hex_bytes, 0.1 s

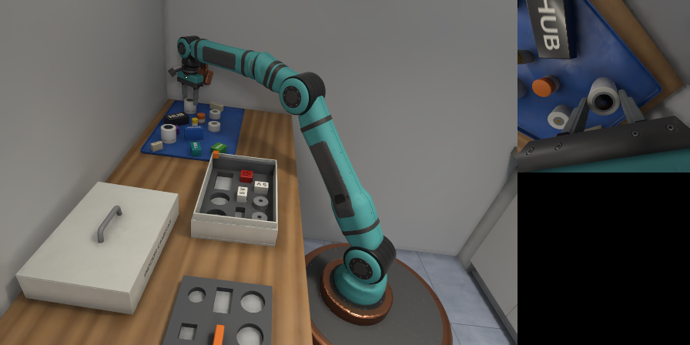R -237 562 1358, 0 100 0, -82 0 58, 53. Base. Camera 1442, 7 55 83, 99 -12 0

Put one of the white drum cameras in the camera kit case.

80C7F4761800800800929800800800
